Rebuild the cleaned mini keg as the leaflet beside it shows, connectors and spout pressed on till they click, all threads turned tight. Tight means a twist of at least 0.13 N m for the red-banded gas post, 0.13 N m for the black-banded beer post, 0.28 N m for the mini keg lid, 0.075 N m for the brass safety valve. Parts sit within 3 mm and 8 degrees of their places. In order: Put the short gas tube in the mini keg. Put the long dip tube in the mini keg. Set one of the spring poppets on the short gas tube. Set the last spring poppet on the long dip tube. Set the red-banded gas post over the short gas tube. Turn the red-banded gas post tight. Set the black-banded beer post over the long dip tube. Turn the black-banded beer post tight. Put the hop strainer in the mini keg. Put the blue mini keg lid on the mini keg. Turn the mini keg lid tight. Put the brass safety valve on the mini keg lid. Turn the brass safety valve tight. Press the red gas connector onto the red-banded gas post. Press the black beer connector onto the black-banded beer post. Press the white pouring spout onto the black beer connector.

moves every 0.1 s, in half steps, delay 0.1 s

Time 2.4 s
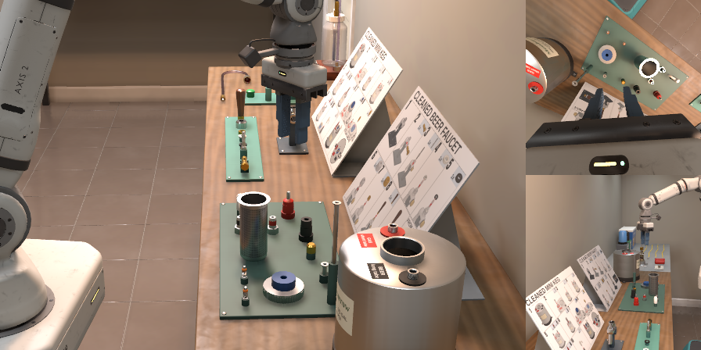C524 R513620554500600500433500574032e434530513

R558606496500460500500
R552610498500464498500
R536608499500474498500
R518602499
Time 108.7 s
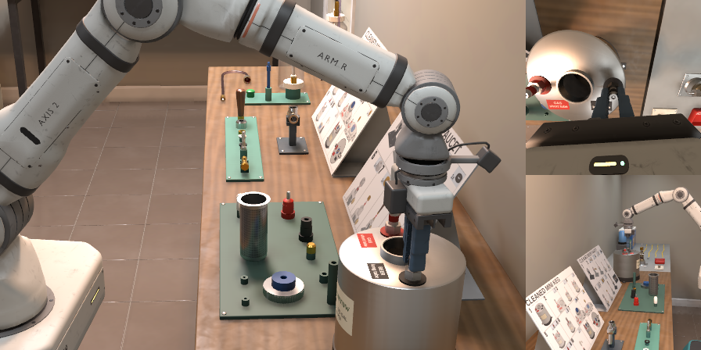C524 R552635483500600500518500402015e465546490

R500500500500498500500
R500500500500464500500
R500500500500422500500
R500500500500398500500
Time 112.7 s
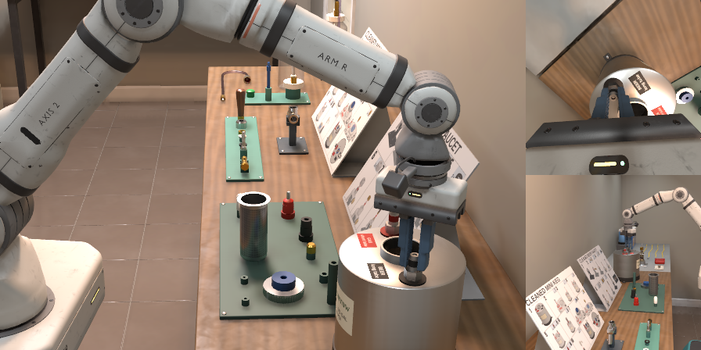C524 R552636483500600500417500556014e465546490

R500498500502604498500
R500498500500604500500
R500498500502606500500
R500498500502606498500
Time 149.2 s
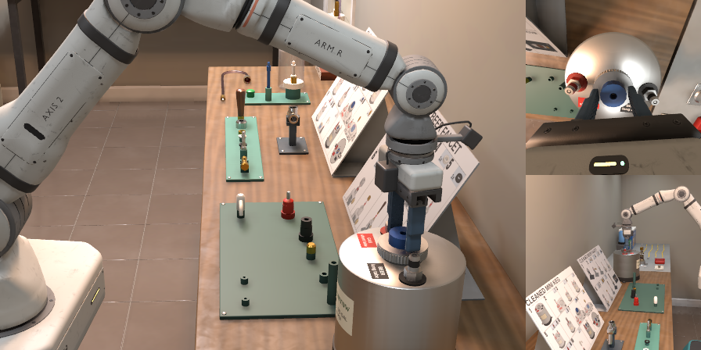C524 R551635500500600500528500404051e464545497

R500502500500484500500
R500500500498444500500
R500500500498410500500
R500500502500396502500
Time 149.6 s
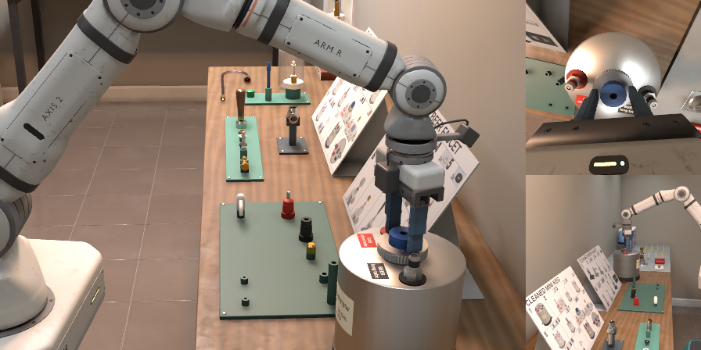C524 R551635500500600500544500410050e464545497

R498500500500394502500
R500500500500394500500
R500498500498394500500
R500498500498394500500
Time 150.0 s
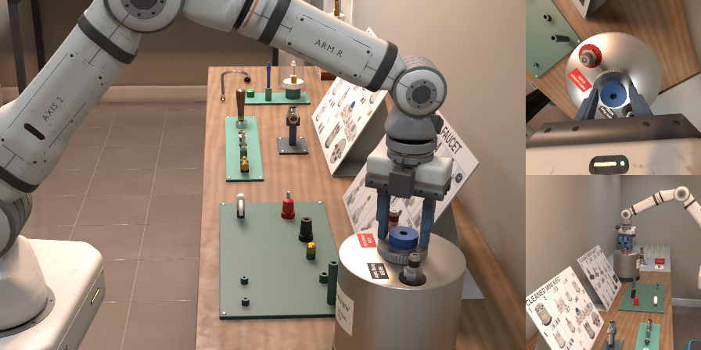C524 R551635500500600500594500466050e464545497

R500500500500394500500
R498500500500394500500
R498500500500394500500
R500500500498394500500
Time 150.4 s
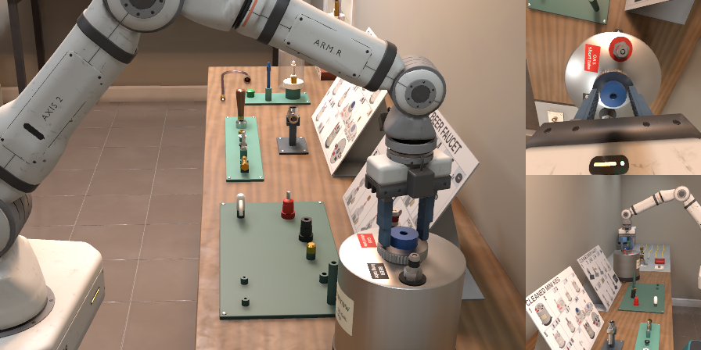C524 R551635500500600500591500541050e463544497

R500500500498394502500
R500500500498394502500
R500500500500392500500
R500498500500392500500
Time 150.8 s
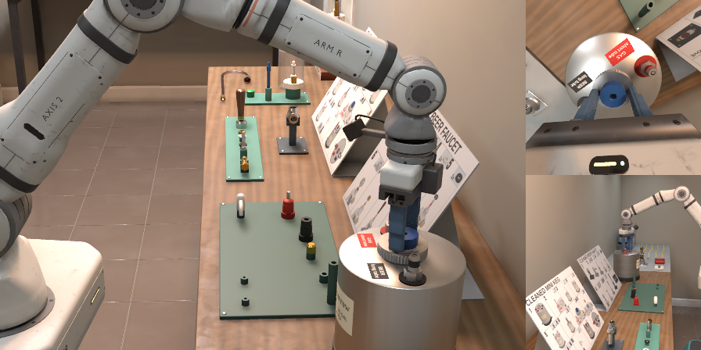C524 R551635500500600500537500593050e464545497

R500498500500394500500
R500500500498394500500
R500500500498394500500
R498500500498394500500
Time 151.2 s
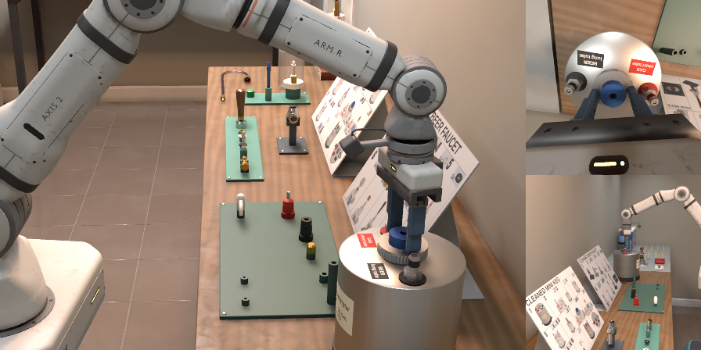C524 R551635500500600500462500592050e464545497

R498500500500410500500
R500500500500448500500
hold
hold
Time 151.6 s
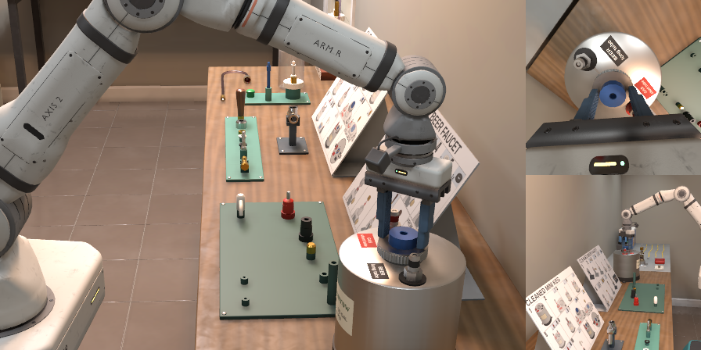C524 R551635500500600500416500554050e463544497

R500498500500502500483
hold
hold
hold
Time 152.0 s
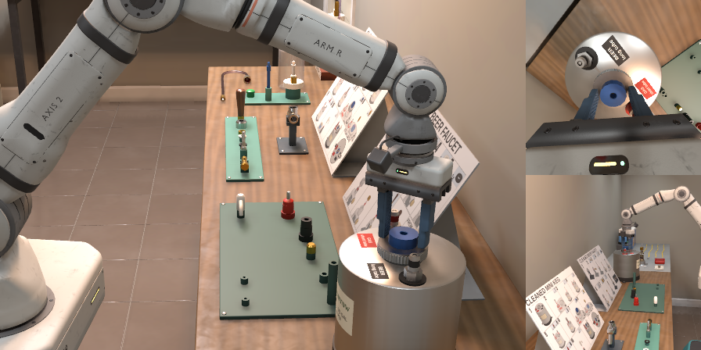C524 R551635500500600500416500554042e464545497

R498500500
hold
R498500500500516500492
R498500500500558500500
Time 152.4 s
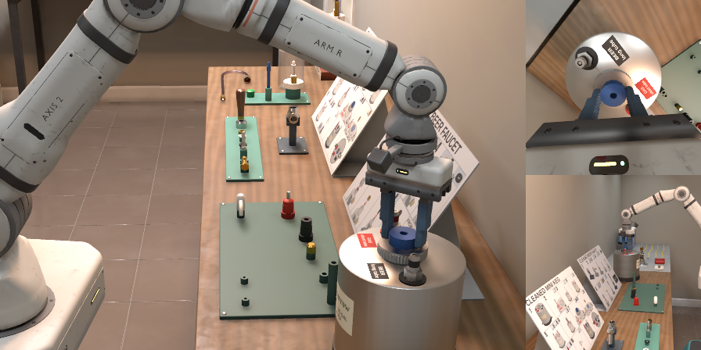C524 R551635500500600500416500555041e464544497

R498500500500596500500
R498500500502612500500
R498500500502614500500
R498500500502614500500
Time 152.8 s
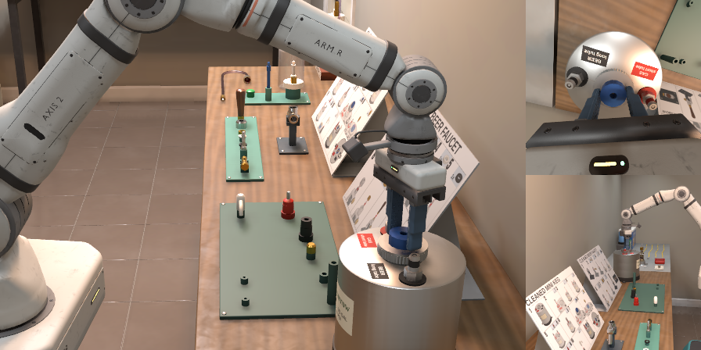C524 R551635500500600500468500595041e464545497

R498500500502614500500
R498500500502614500500
R498500500502614498500
R498500502502614498500
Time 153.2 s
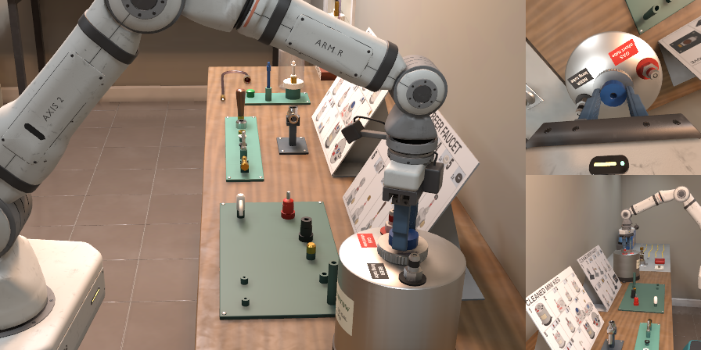C524 R551635500500600499547501588041e464545497

R498500502502614498500
R498500502504614498500
R498500502504614498500
R498500502502614498500
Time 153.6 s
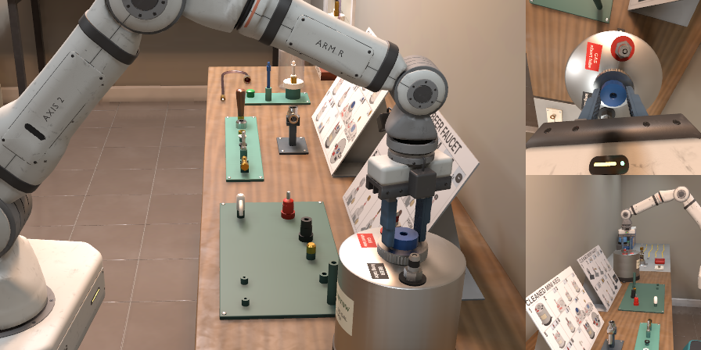C524 R551635500499600499597501525041e464545497

R500500502500614498500
R500500502500614498500
R500500502500608496500
R500500502500590496500
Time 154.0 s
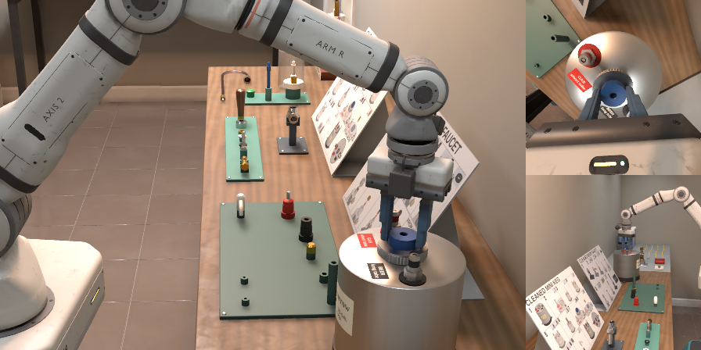C524 R551635500499600500585501447041e464545497

R500500502500570498500
R498500500500554500500
R498500500500538498500
R498500500500520498500
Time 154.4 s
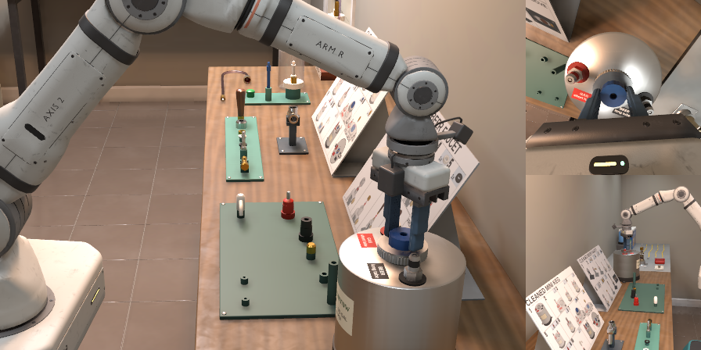C524 R551635500499600500553501415041e464545497

hold
hold
R500500500500518500490
R500500500500534500500
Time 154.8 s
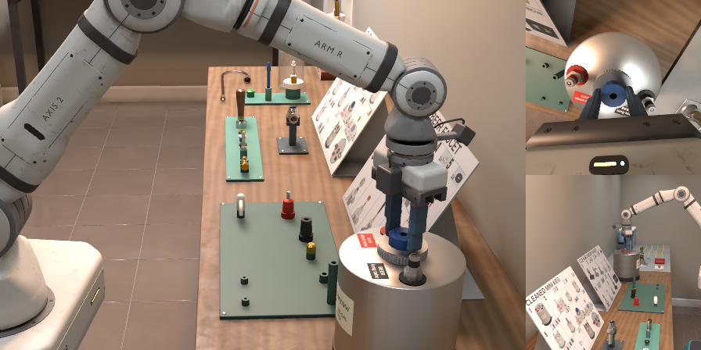C524 R551635500500600500547500412040e464545497

R500500500500540498500
R500500500498536500500
R498500500498524500500
hold
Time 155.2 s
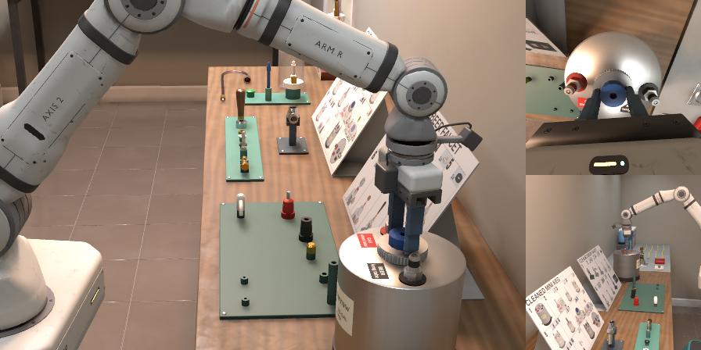C524 R551636500499600500527500404042e464545497

hold
R500498500500504500510
R500492500500504500509
R500470502
R498442506500500498495
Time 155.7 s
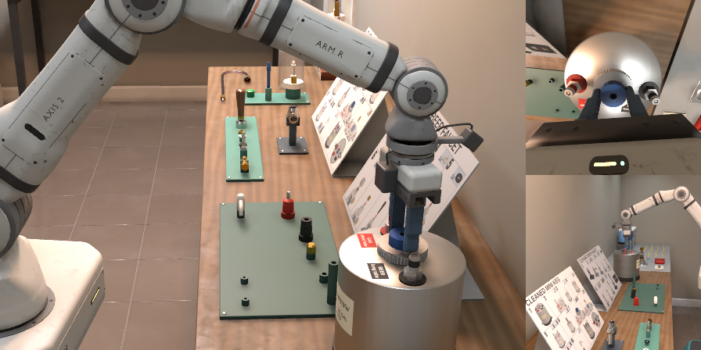C524 R551635500499600500525500403045e464545497

R487438527500476498500
R480450549500446500500
R473472571498422502500
R469492583498410502500
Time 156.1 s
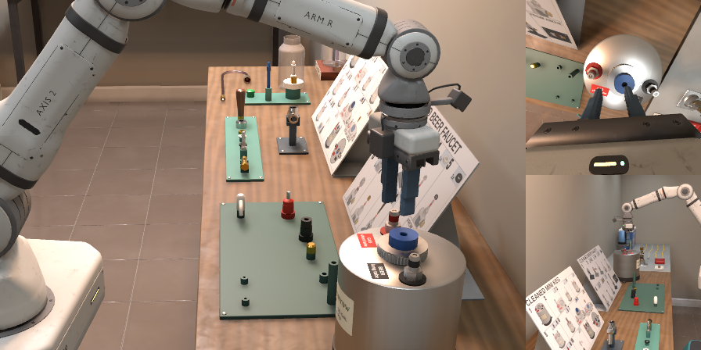C524 R548623507500600500548500412036e459541499

R465508589500406500500
R466518591500404500500
R466528591500404500500
R466536593500404502500
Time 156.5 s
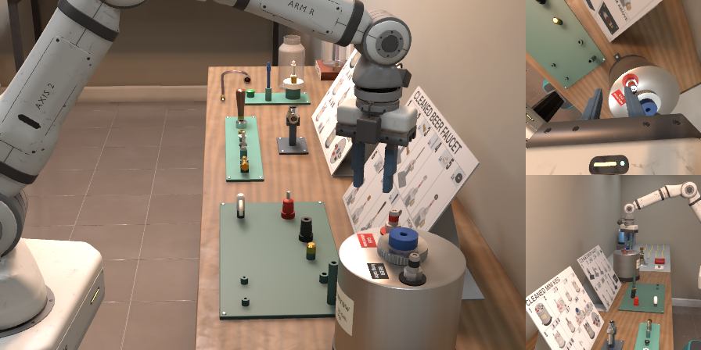C524 R541626525500600499593499463036e455539506

R464540593500404502500
R464546593500402500500
R466554593500402500500
R466560591500404500500
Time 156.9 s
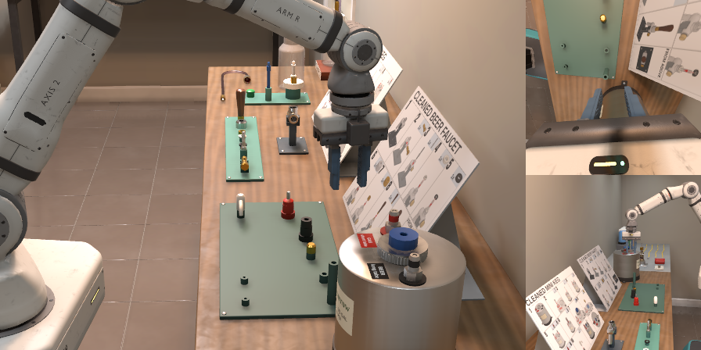C524 R534635545501600499595500533036e453539514

R466568591500404500500
R465576589500404500500
R467588583500408502500
R473594575500416502500
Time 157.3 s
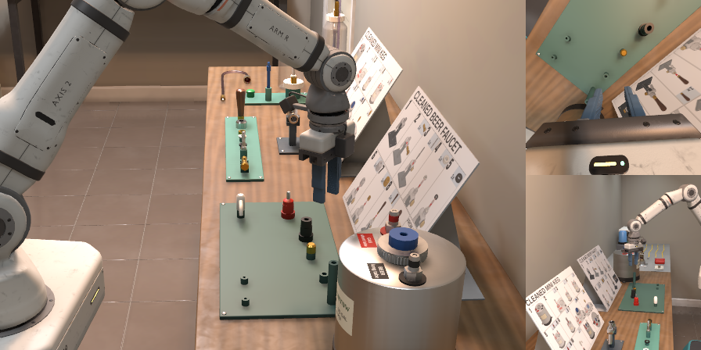C524 R526650564501600499551500586036e455543524

R478596557502436500500
R485588539502458500500
R493564518500480500500
R496536506
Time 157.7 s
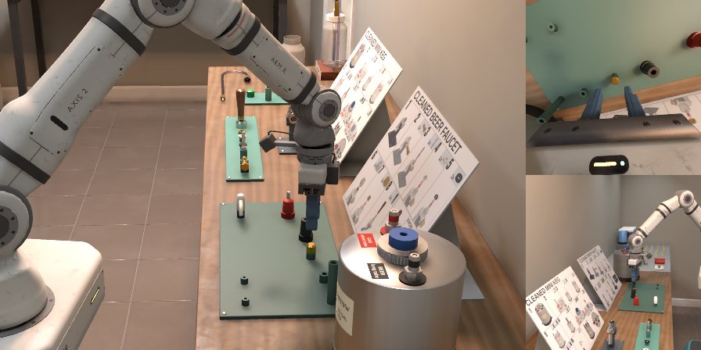C524 R522669575500600500513500599036e461552534

R498514500
R500504498502500500500
hold
R500498500
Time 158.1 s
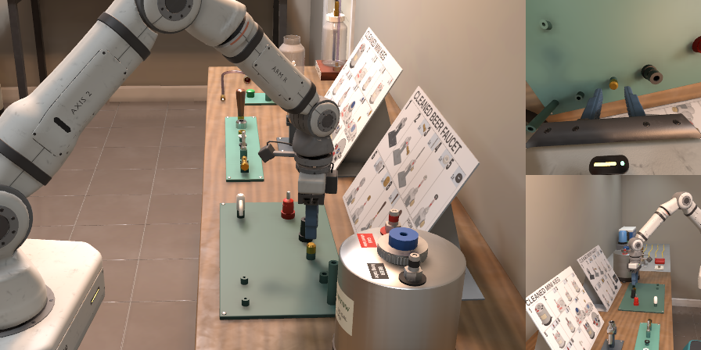C524 R522672575500600500511500599036e463554535

R498502500
R500520502
R500540502
R500546502
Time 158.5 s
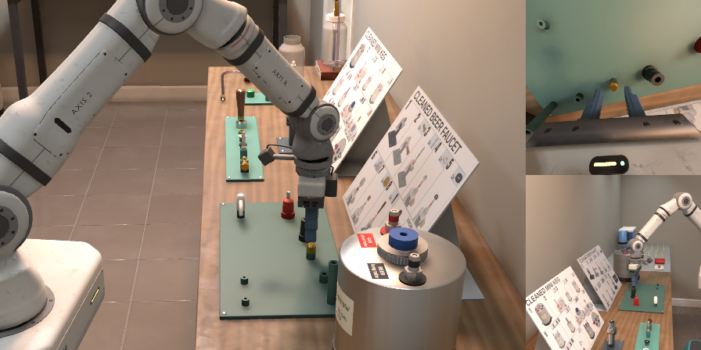C524 R522675575500600500512500599036e463555536

R498538500
R500520500
R500508498
hold
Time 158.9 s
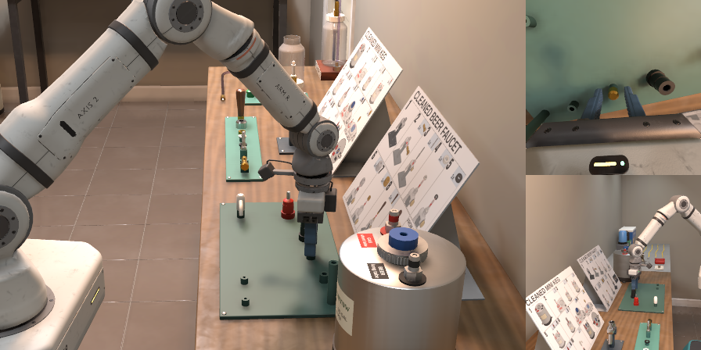C524 R522682575500600500512500599036e466559538

R500498500500500500476
hold
hold
R500500500
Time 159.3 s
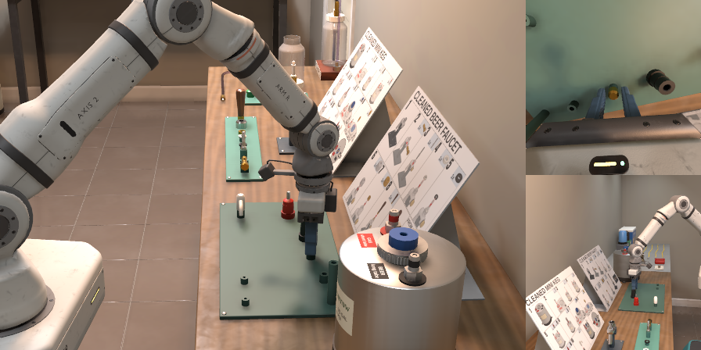C524 R522682575500600500512500599022e466559537

hold
hold
R500498500
R500490500
R500480500
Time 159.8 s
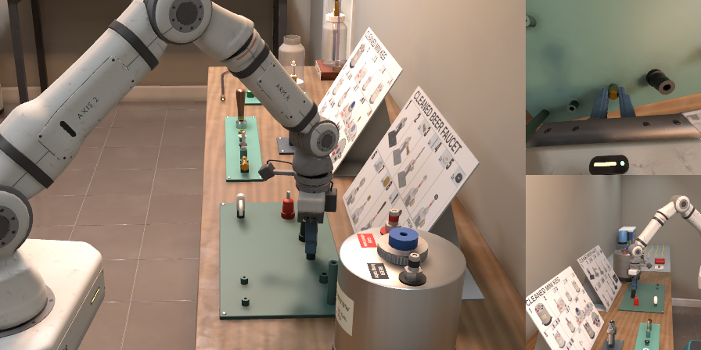C524 R522681575500600500512500599017e466559537

R500472500
R500470500
R500480500
hold
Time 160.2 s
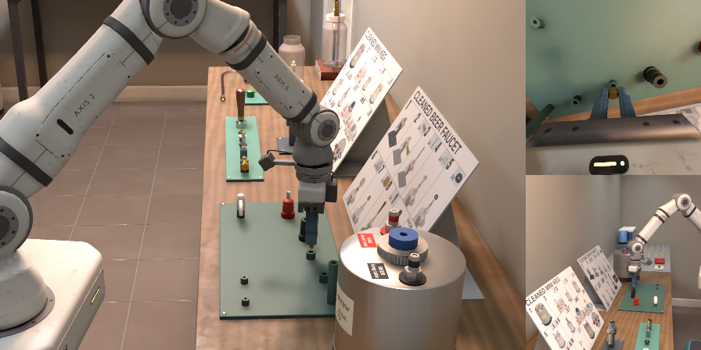C524 R522676575500600500512500599017e464556536

hold
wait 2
R498500498
hold
R500500500
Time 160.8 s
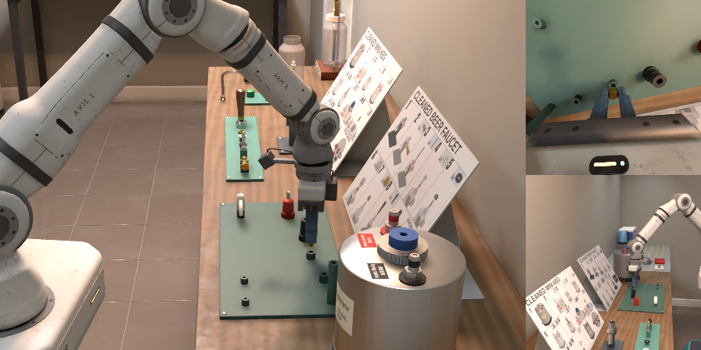C524 R522676575500600500512500599017e464556536

hold
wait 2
R502470492500494500500
R507440480500484500500
R514412457498458500500
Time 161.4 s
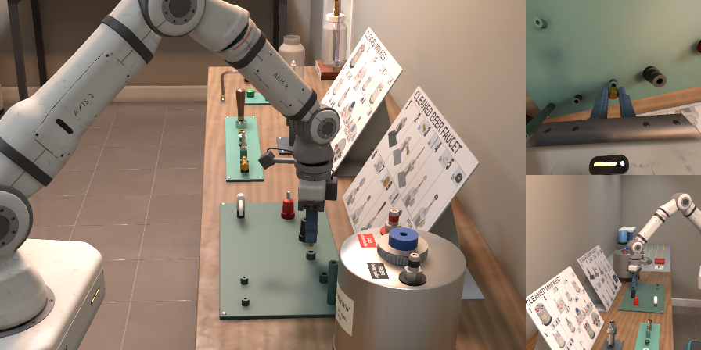C524 R522674575500600500510500599017e463555535

R522402439498430500500
R529398423498414500500
R533402415498408500500
R534410409498404500500
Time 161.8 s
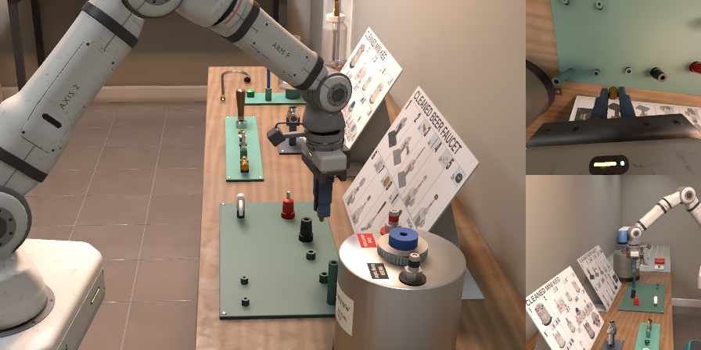C524 R527655563500600500467500594017e458546526

R534416407498400500500
R536422405498400500500
R536426405498400500500
R536432405498400500500
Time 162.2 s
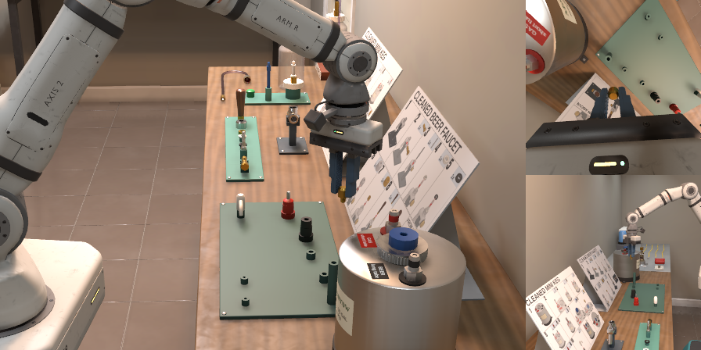C524 R534636544500600500413500550017e454540514

R536438403498398500500
R536446403498398500500
R536452405498400500500
R534464409498400500500
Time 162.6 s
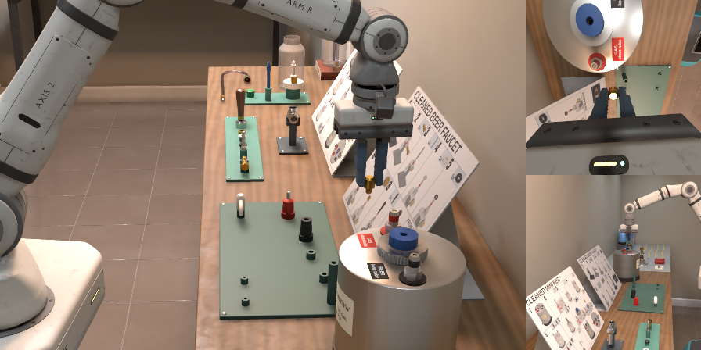C524 R542623523500600500402500479017e454539506

R533478413498400500500
R529506421500410500500
R525528435500424500500
R516534459500454500500
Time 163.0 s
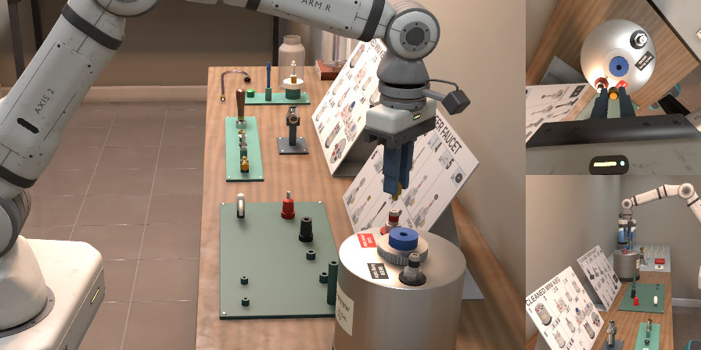C524 R549619505499600500438500422017e458541499

R505530484498482500500
R500518498
R498506500500500498500
R500500500
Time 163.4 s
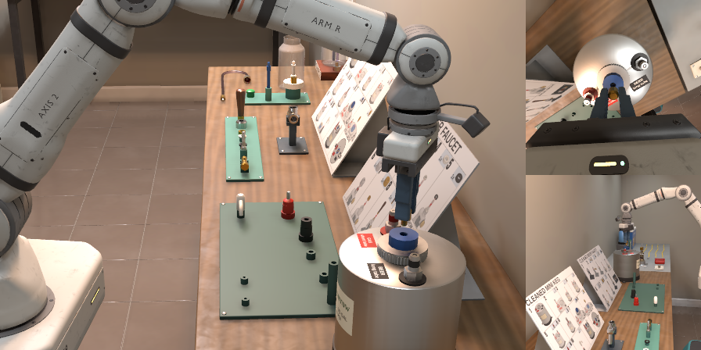C524 R551625500499600500456500410017e461543497

hold
hold
hold
R500508500
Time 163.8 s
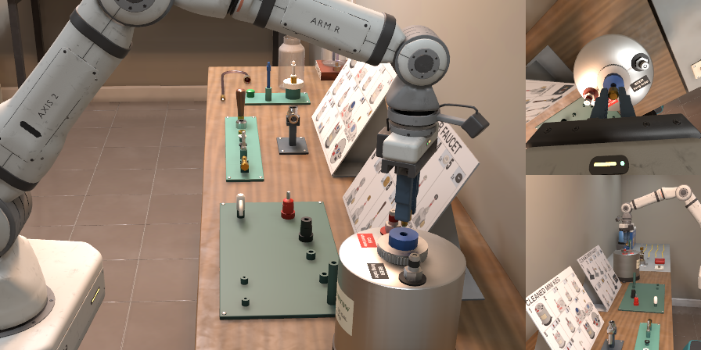C524 R551625500500600500455500410017e461543497

R500518500
R500520500
R500516500
R500512500
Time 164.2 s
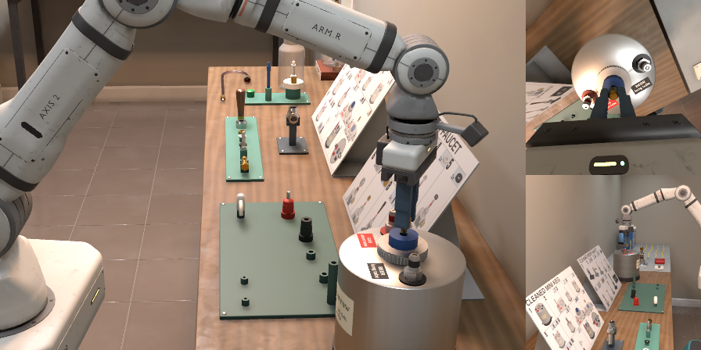C524 R551628500500600500455500411017e462543497

R500512500
hold
hold
R498504500500544500500
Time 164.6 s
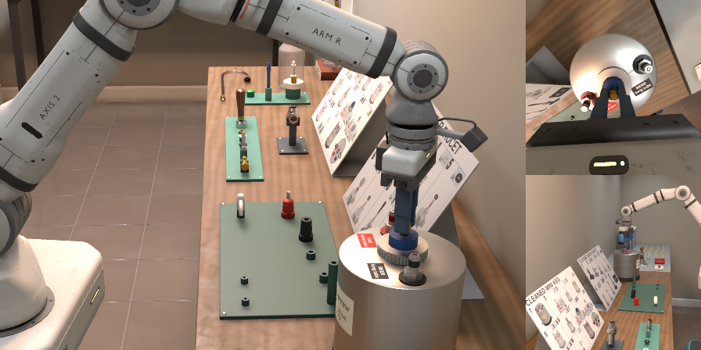C524 R551630500500600500455500411017e462544497

R498504500500588500500
R500504500502608500500
R500504500502610500500
R500504500502610500500
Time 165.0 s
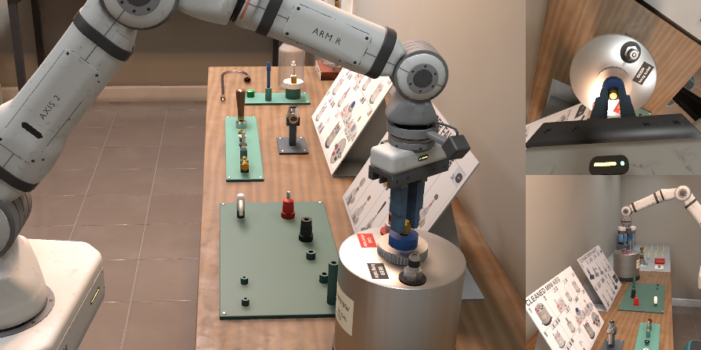C524 R551630500500600500413500451017e462544497

R500504500502610500500
R500504500502610500500
R500504500500610500500
R500504500500612500500
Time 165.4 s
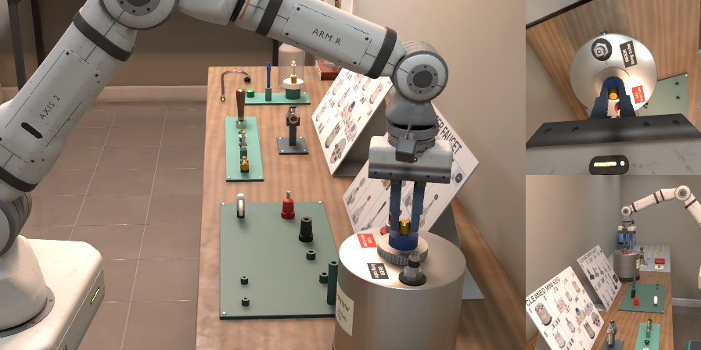C524 R551630500500600500404500527017e462544497

R500504500502612500500
R500504500502610500500
R500504500502610500500
R500504500500610500500
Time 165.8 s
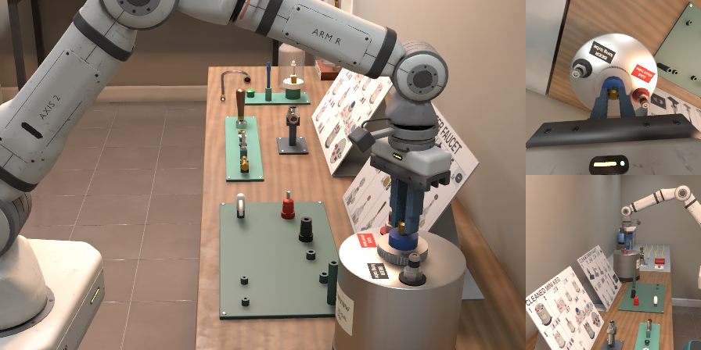C524 R551630500500600500451500587017e462544497

R500504500500610500500
R500504500502612500500
R500504500502612498500
R500504500500610500500
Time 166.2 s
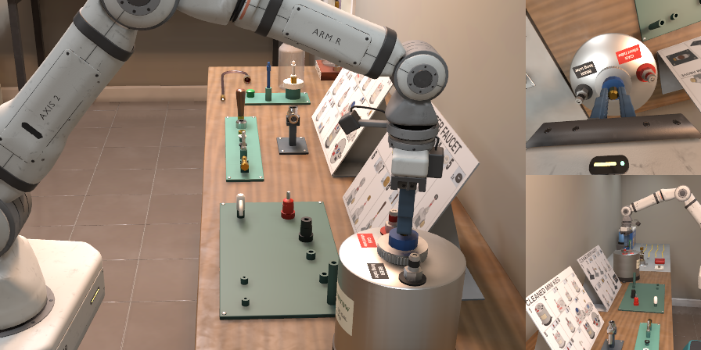C524 R551630500500600500528500596017e462544497

R500504500500610500500
R500504500502610500500
R500504500502610498500
R500504500502610500500
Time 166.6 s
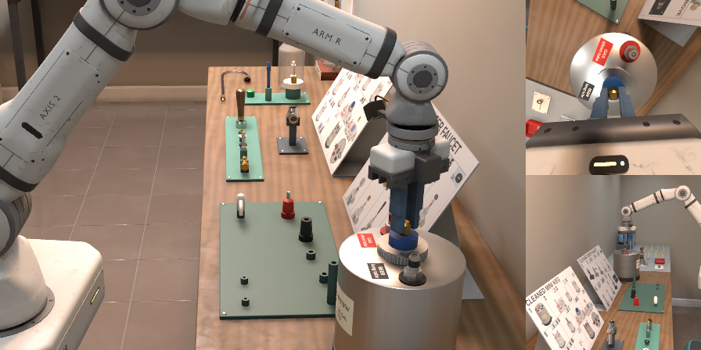C524 R551630500500600500588500548017e462544497

R500504500502612500500
R500502500500612500500
R500502500500610500500
R500502500502610498500
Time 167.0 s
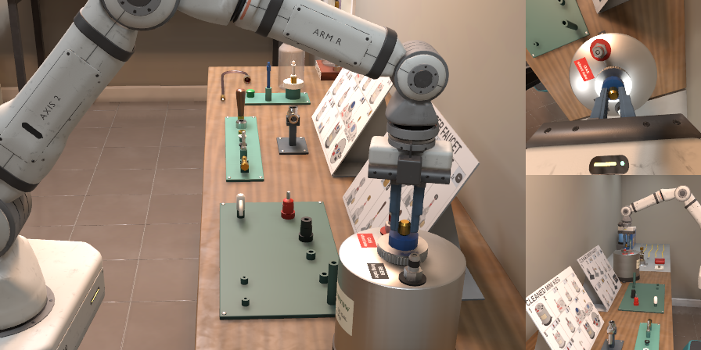C524 R551630500500600500596500471017e463544497

R500502500502610498500
R500502500500610500500
R500502500500604500500
R498502500500566500500
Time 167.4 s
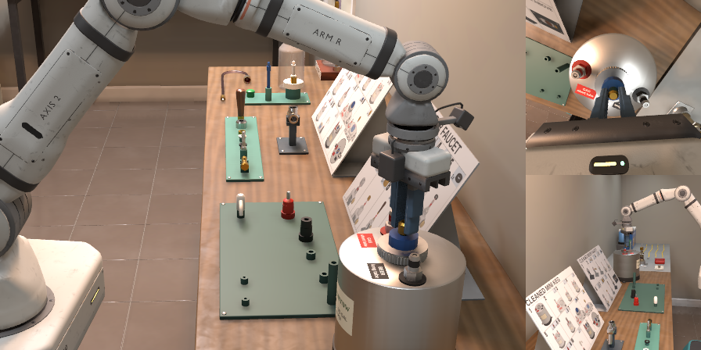C524 R551630500500600500547500412017e463544497

R500502500500526500500
hold
hold
R498502500500500500510
R498502500500500500509
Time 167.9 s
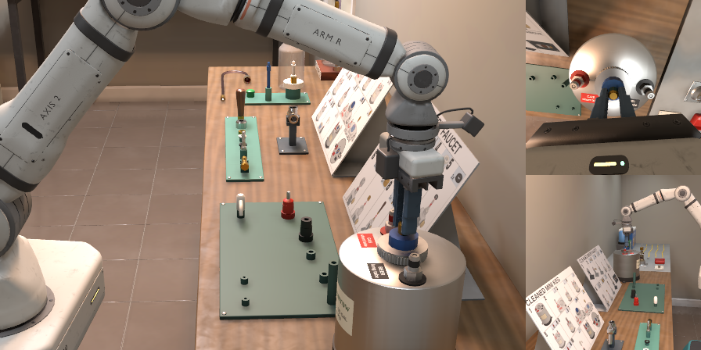C524 R551630500500600500528500404017e463544497

hold
R500502500
R500500500500492500500
R500500500500456500500
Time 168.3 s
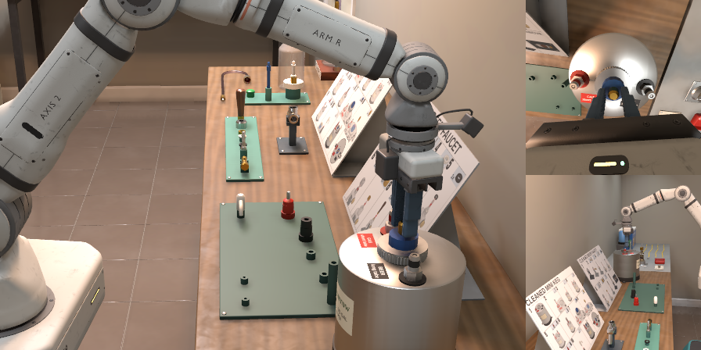C524 R551631500500600500528500404026e462544497

R500498500500418500500
R500498500500398500500
R500498500500394500500
R500500500498392500500
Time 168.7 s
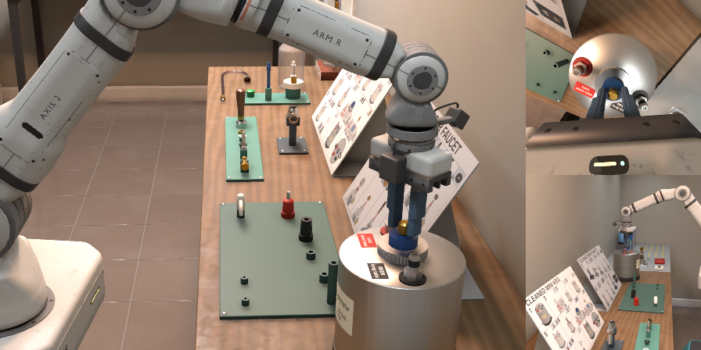C524 R551631500500600500570500428026e462544497

R500500500498392500500
R498500500500394500500
R498500500500394502500
R500500500498394500500
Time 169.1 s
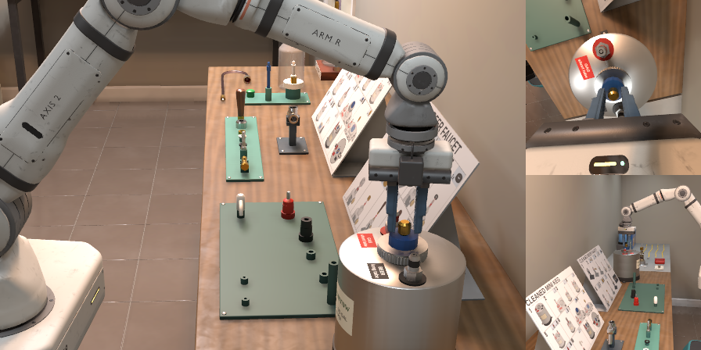C524 R551631500500600500600500498026e462543497

R502500500498392500500
R500498500500392500500
R500498498500394502500
R500500500498394500500
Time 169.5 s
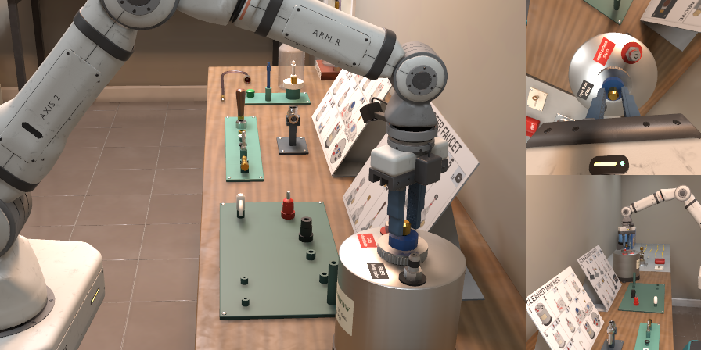C524 R551631500500600500573500569026e462544497

R500500500498394500500
R498500500500394500500
R498500500500394500500
R500500500498392500500
